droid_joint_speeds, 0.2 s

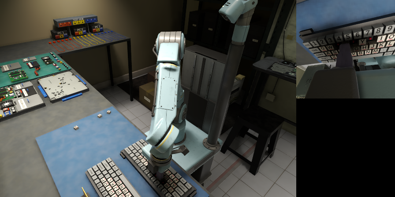R joints -23 14 19 116 -22 60 28, 378 253 906, 0 0 -100, 0 -100 0, 0. Torso joints 376. Camera 672 555 1508, -52 -65 -56, -78 62 1

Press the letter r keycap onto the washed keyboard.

[-0.02, 0.08, -0.01, 0.07, 0.01, -0.17, 0.09, 1.00, 0.000]
